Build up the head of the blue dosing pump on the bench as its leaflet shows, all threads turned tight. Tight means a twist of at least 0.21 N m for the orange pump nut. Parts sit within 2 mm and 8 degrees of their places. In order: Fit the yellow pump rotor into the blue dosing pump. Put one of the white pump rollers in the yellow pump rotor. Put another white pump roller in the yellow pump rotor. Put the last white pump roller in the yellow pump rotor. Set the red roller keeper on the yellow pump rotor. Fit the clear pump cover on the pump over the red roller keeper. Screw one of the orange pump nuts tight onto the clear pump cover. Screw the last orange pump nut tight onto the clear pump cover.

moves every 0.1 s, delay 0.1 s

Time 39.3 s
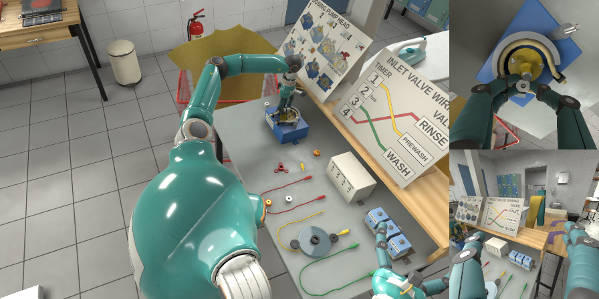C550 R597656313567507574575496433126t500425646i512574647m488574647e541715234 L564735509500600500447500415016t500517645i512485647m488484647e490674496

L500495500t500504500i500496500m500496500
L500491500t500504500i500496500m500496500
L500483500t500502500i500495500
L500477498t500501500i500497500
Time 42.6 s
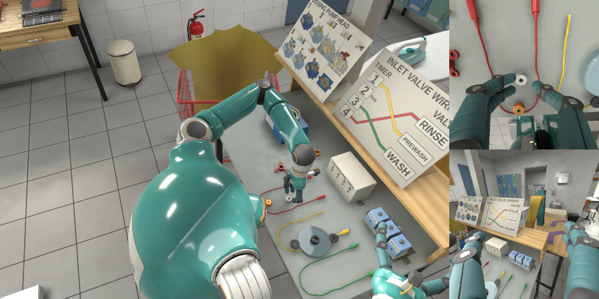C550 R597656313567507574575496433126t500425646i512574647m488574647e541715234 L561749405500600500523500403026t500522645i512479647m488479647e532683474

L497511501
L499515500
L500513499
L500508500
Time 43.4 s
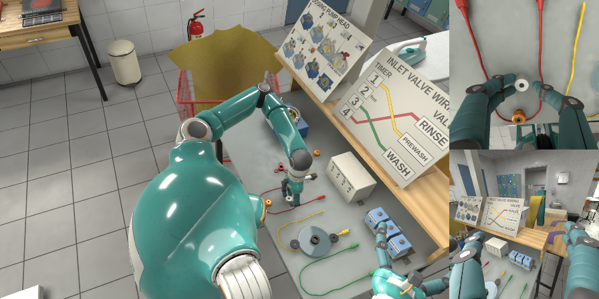C550 R597656313567507574575496433126t500425646i512574647m488574647e541715234 L560756406500600500523500403026t500522645i512479647m488479647e532687474

hold
L499501501t500495500i500506500m500505500
L498502502
L498502501t500495500i500506500m500505500
L499502500t500499500i500502500m500501500
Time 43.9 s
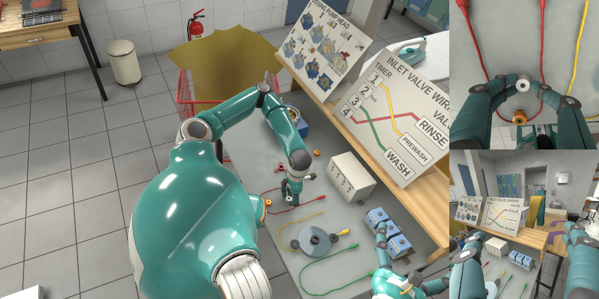C550 R597656313567507574575496433126t500425646i512574647m488574647e541715234 L560757406500600500523500403019t500518646i512483647m488482647e531688474

L500501500t500496499i500503499m500503499
L500499500t500496498i500503498
L500496500t500495498i500504498m500504498
L500491501m500504499
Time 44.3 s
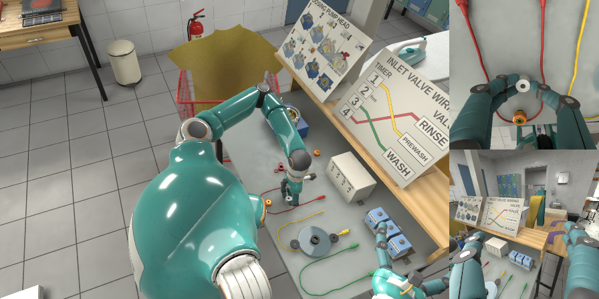C550 R597656313567507574575496433126t500425646i512574647m488574647e541715234 L560756406500600500523500403016t500517645i512484647m488483647e531688474

L501485506
L502480513
L503475524
L505472533
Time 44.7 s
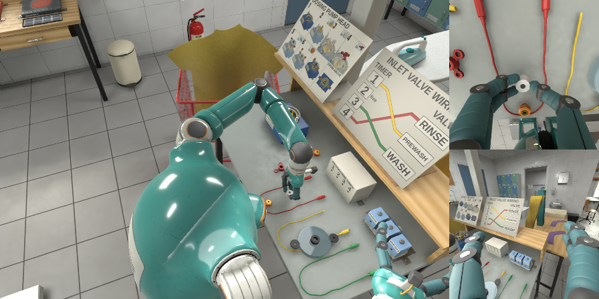C550 R597656313567507574575496433126t500425646i512574647m488574647e541715234 L560749410500600500523500403016t500517645i512485646m488484647e529684477

L506470539
L506471542e470478518
L506472543
L506472544
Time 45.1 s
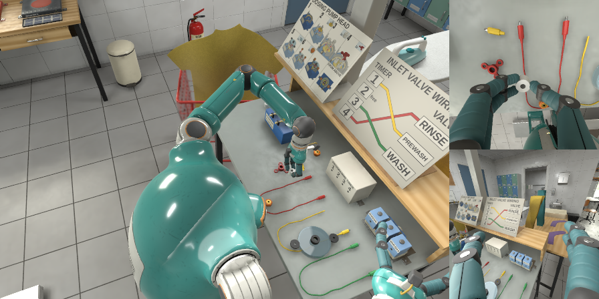C550 R597656313567507574575496434126t500425646i512574647m488574647e541715234 L563736428500600500523500403016t500517645i512485646m488484647e518675485

L506475545
L507475545
L507477545
L507478546
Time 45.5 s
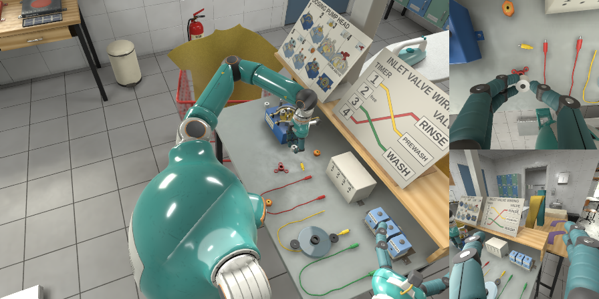C550 R597656313567507574575496433126t500425646i512574647m488574647e541715234 L566725447500600499523499403016t500517645i512485646m488484647e506669491

L506479547
L507481548
L507483549
L507485549
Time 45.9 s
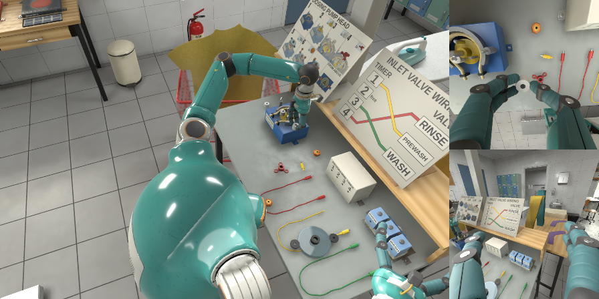C550 R597656313567507574575496433126t500425646i512574647m488574647e541715234 L569716468500600499523499403016t500517645i512485646m488484647e499667493

L507489550
L507493550e502497499
L507501550
L507510548
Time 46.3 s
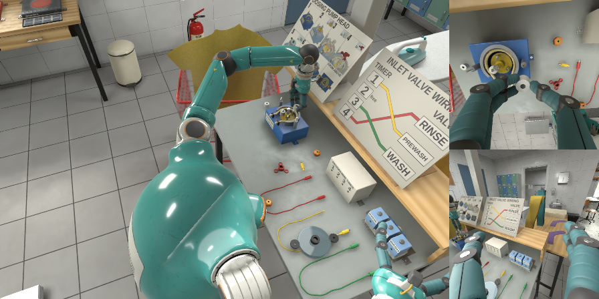C550 R597656313567507574575496433126t500425646i512574647m488574647e541715234 L572712491500600499523499403016t500517645i512485646m488484647e498666493

L506522539
L504530528
L502530516
L501524508
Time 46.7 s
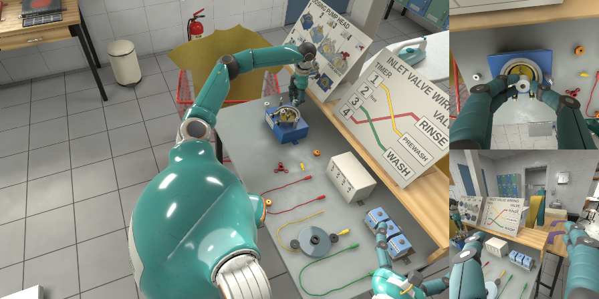C550 R597656313567507574575496433126t500425646i512574647m488574647e541715234 L574722506500600499523499403016t500517645i512485646m488484647e501670493

L501516503
L500509500
L500505499
L500503500
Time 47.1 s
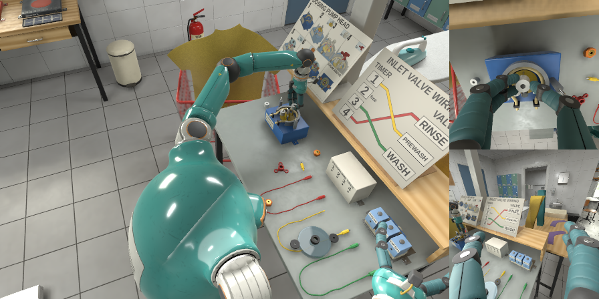C550 R597656313567507574575496433126t500425646i512574647m488574647e541715234 L574728507500600500523500403016t500517645i512485646m488484647e501673493

hold
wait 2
Li500502500m500504499
hold
hold
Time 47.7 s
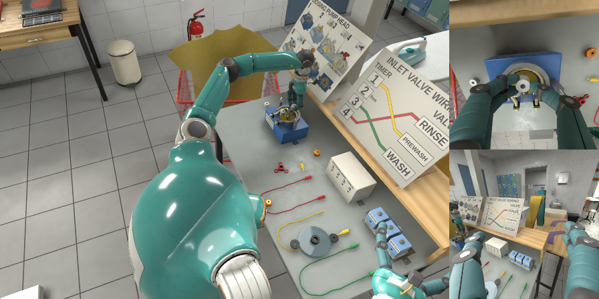C550 R597656313567507574575496433126t500425646i512574647m488574647e541715234 L575729507500600500523500403016t500517645i512485646m488484647e501673493

L500499499
hold
hold
hold
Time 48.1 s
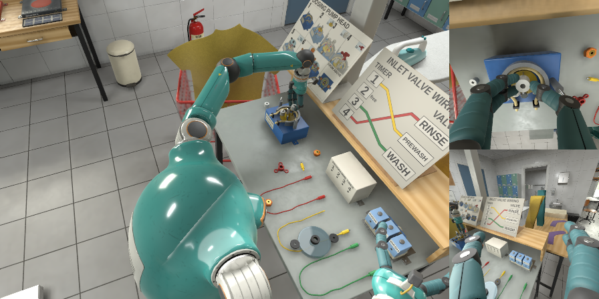C550 R597656313567507574575496433126t500425646i512574647m488574647e541715234 L575728507500600500523500403016t500517645i512484647m488484647e501673493

L501504500
L502507500
L501511499
L500512500
L500511500
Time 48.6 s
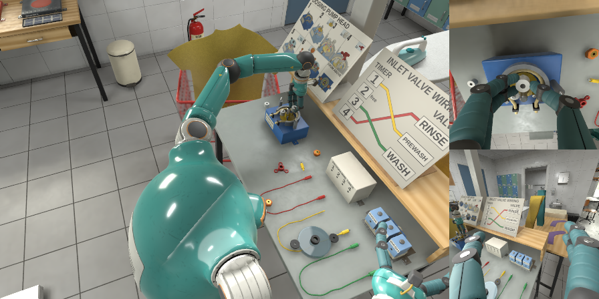C550 R597656313567507574575496433126t500425646i512574647m488574647e541715234 L575731507500600500523500403016t500517645i512484647m488484647e501674493

L500509500t500497499
L501505500
L501503500
hold
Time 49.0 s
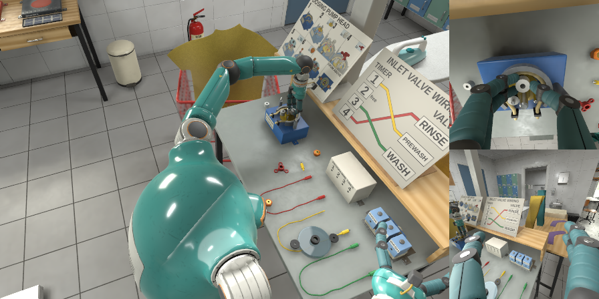C550 R597656313567507574575496433126t500425646i512574647m488574647e541715234 L575735507500600500523500403016t500517645i512484647m488484647e501676493

hold
hold
Lt500498500i500501500m500502500
L501499500t500499500i500500501m500501500
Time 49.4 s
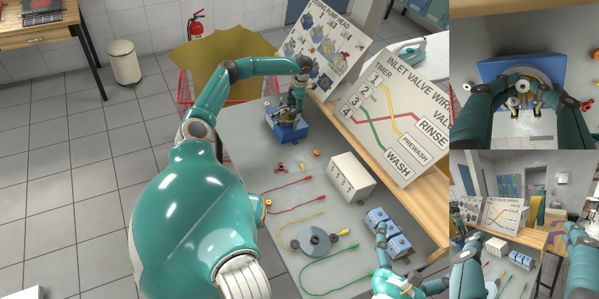C550 R597656313567507574575496433126t500425646i512574647m488574647e541715234 L575735507500600500523500403015t500517645i512485647m488484647e501676493

Lt500502500i500498500m500499500
L501498500t500503500i500497500m500497500
L500495500t500504500i500495500m500496500
L500491501
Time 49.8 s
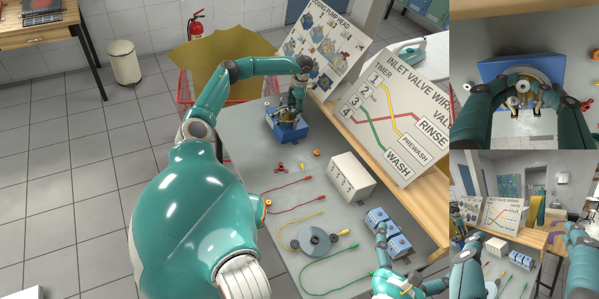C550 R597656313567507574575496433126t500425646i512574647m488574647e541715234 L575734507500600500523500403020t500519645i512483647m488481647e501676493

L498481503500499501500i500496500
L496471506500497501500t500501500
L490469514500493500500t500501500
L484473523500487500500t500501500m500499499
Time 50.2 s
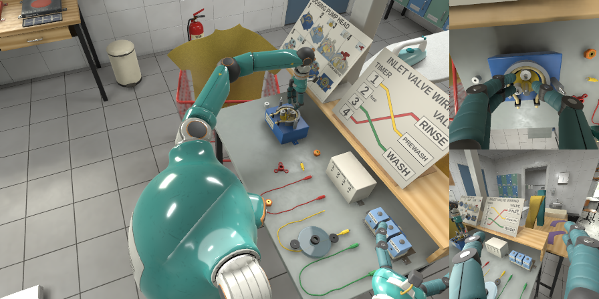C550 R597656313567507574575496433126t500425646i512574647m488574647e541715234 L573723510500600500528500404026t500522645i512479647m488479647e501672493

L480484530500483500500
L479496531500482500500
L479506531500481500500
L480512530500481500500
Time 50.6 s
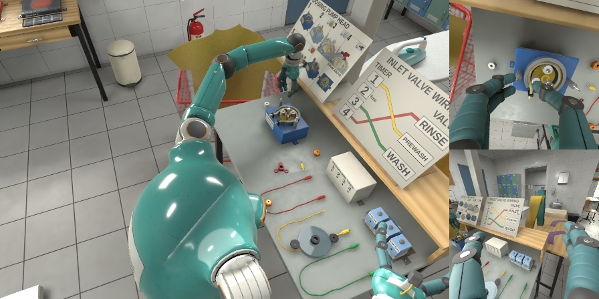C550 R597656313567507574575496433126t500425646i512574647m488574647e541715234 L565720522500600500550500413027t500522645i512478647m488478646e497670494

L480517529500481500500
L481521527500481500500
L484525524501481500500
L485528522501481501500
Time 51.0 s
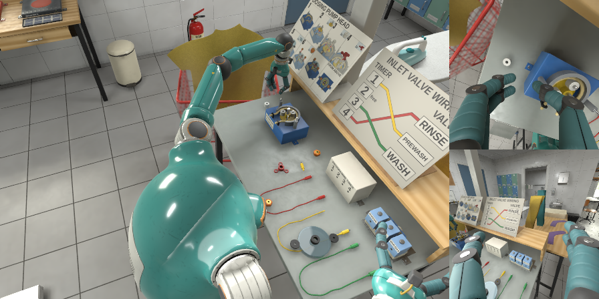C550 R597656313567507574575496433126t500425646i512574647m488574647e541715234 L557728534500600499573499432027t500522645i512478647m488478646e493673496

L487532519500481501500
L489535515500483500500
L493533511501488500500e499510500
L496527507501493500500
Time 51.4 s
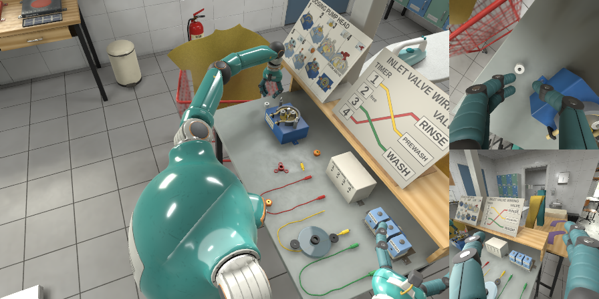C550 R597656313567507574575496433126t500425646i512574647m488574647e541715234 L551742542500600499588500453027t500522645i512478647m488478646e493679496

L498518502
L499511500
L500506500
L501504500
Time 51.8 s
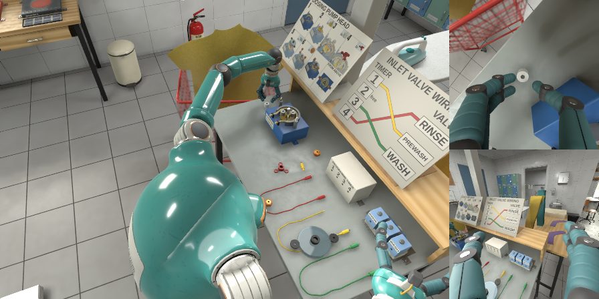C550 R597656313567507574575496433126t500425646i512574647m488574647e541715234 L551749543500600500590500457027t500522645i512478647m488478646e493681496

hold
L500500500
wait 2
L499503500
L498507500
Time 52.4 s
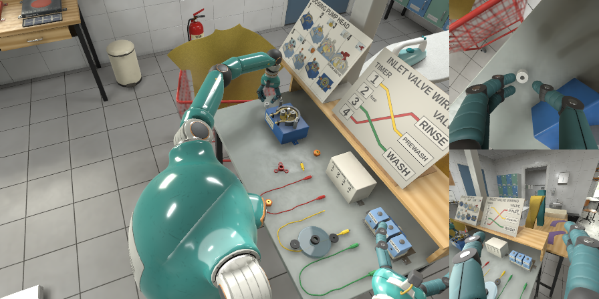C550 R597656313567507574575496433126t500425646i512574647m488574647e541715234 L551750543500600500590500457027t500522645i512478647m488478646e494682496

L498511500
L499513500
L500512500
L500508500
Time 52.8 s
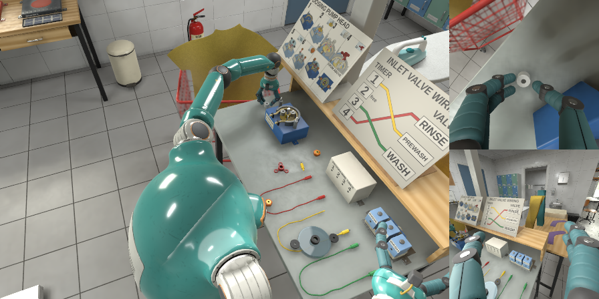C550 R597656313567507574575496433126t500425646i512574647m488574647e541715234 L550755543500600500590500457027t500522645i512478647m488478646e493684496

L500504500
hold
hold
hold
L501501501t500495500i500506499m500504500
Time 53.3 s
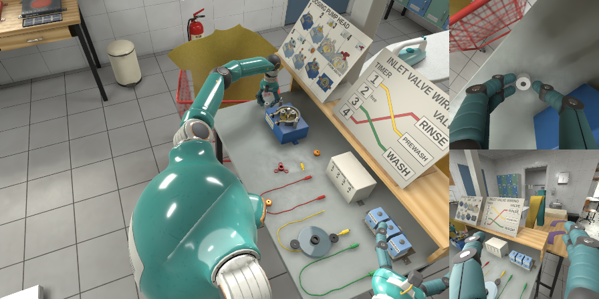C550 R597656313567507574575496433126t500425646i512574647m488574647e541715234 L550756543500600500590500457027t500522645i512478647m488478646e494685496

L501502502
L501502502t500495500i500506499m500504500
Lt500496500i500505500m500504500
Lt500501500i500499500m500504500
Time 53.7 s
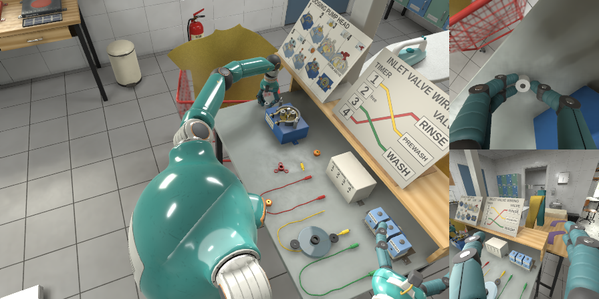C550 R597656313567507574575496433126t500425646i512574647m488574647e541715234 L550757544500600500590500457018t500518646i512483646m488482646e495686496

L500499500t500499500i500501500m500501500
L500495500t500496499i500503499m500501500
L500489499
L502479495
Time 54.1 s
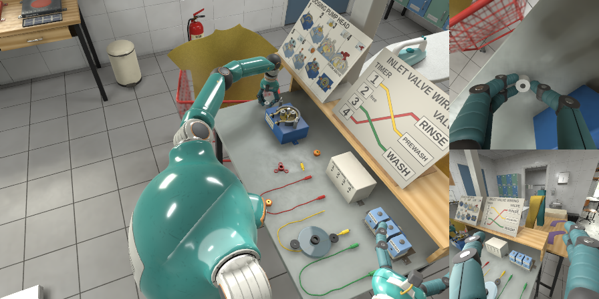C550 R597656313567507574575496433126t500425646i512574647m488574647e541715234 L550755544500600500590500457017t500517646i512483647m488483647e495685496

L504470491500499500500t500496499i500504499m500502499
L506461485500496500500
L509455479500493500500
L511453474500491500500
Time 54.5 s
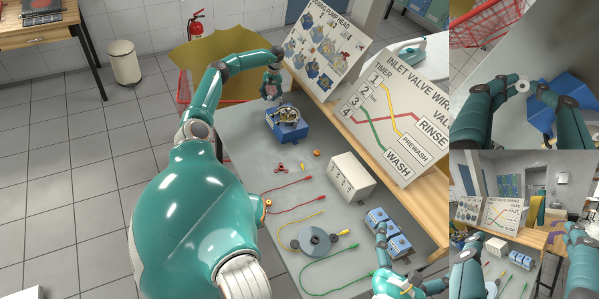C550 R597656313567507574575496433126t500425646i512574647m488574647e541715234 L553741539500600500592500460016t500517646i512483647m488484646e492679497

L511455470500490500500
L512458467499490500500
L514460465499489500500
L516464462500489500500
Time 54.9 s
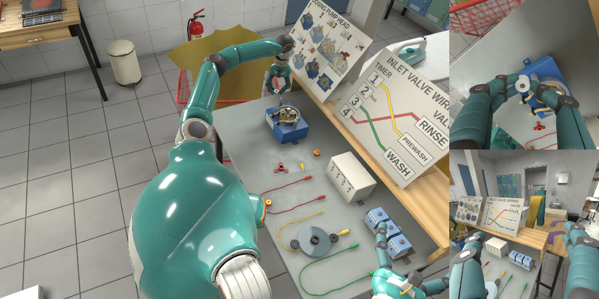C550 R597656313567507574575496433126t500425646i512574647m488574647e541715234 L558722525500600500597500475016t500517646i512483647m488484646e489670496

L517470459500490500500
L517483459499490501500e509490495
L516498462499491500500e509495497
L512517470500492500500
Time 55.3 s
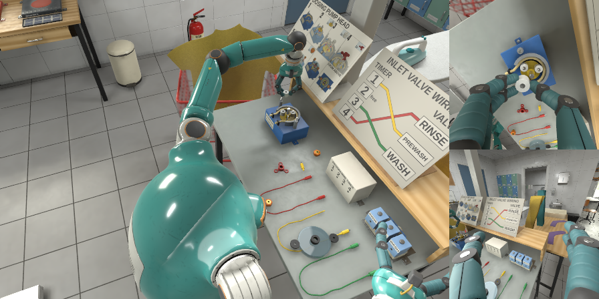C550 R597656313567507574575496433126t500425646i512574647m488574647e541715234 L565711507500600500599500490016t500517646i512483647m488484646e492665495

L508534478500493500500
L505533488499496500500
L502530494499498500500
L500520498
